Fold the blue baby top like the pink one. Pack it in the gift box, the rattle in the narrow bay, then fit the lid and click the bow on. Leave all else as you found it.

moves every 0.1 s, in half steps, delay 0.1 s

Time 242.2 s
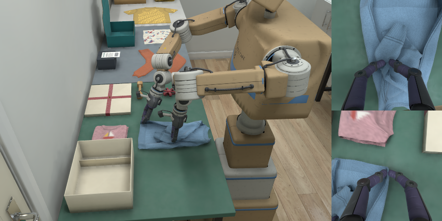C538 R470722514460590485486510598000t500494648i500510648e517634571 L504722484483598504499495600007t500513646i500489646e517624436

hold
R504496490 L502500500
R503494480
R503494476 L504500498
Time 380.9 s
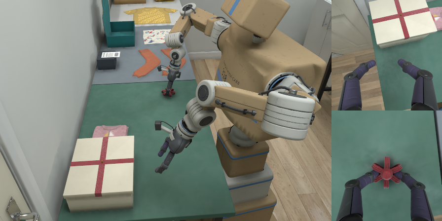C538 R500724580480598504524501597033t500474646i500524646e530633623 L492677406450586504511501599052t500534646i500466646e562599365

R500490498t500516494i500476491
R500484500t500517494i500476491
R496478497
R493470495
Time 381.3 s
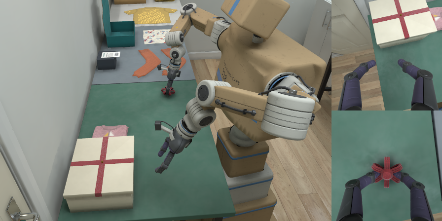C538 R500722580480598504524501597029t500476645i500522646e530632623 L492677406450586504511501599052t500534646i500466646e562599365

R493472493
R499484496
hold
hold
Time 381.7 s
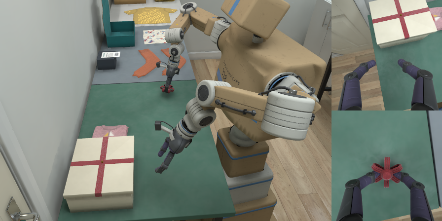C538 R499718579480598504524501597029t500476645i500522646e530631623 L492677406450586504511501599052t500534646i500466646e562599365

R485482495500500498500
R467468491499502496500
R460462488499504494500
R458462488499504494500
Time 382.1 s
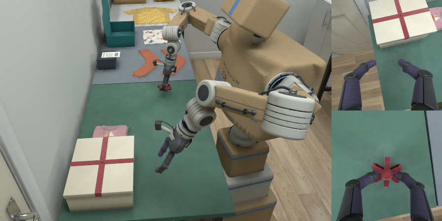C538 R494714578482598503525501597029t500476645i500522646e527630622 L492677406450586504511501599052t500534646i500466646e562599365

R447462490499502496500
R437462490499502496500
R431462488499502496500e458462465
R429462488e459458461
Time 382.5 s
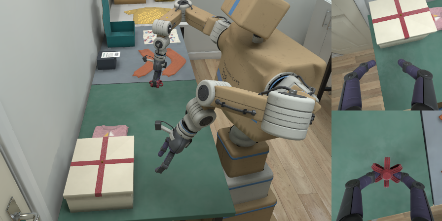C538 R482707576486599503526501596029t500476645i500522646e520625617 L492677406450586504511502599052t500534646i500466646e562599365

R429462490500502498500e459458457
R431462490501504496500e460458453
R429462490
R431462488498502498500
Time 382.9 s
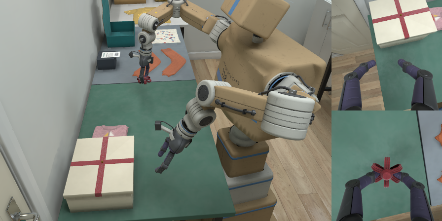C538 R466699574490599503528501596029t500476645i500522646e512616608 L492677406450586504511502599052t500534646i500466646e562599365

R431462488498502498500
R431464490498502498500
R431464490501502496500
R436466492500502498500
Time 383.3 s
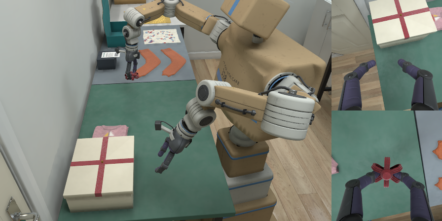C538 R451692572493600501530501595029t500476645i500522646e504611597 L492677406450586504511502599052t500534646i500466646e562599365

R461476492500502500500
R486488497
hold
hold
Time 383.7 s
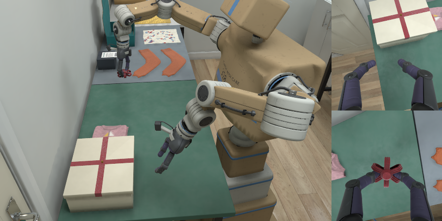C538 R444689571494600501531501595029t500476645i500522646e498610586 L492677406450586504511501599052t500534646i500466646e562599365

hold
hold
B496499500
B487494500
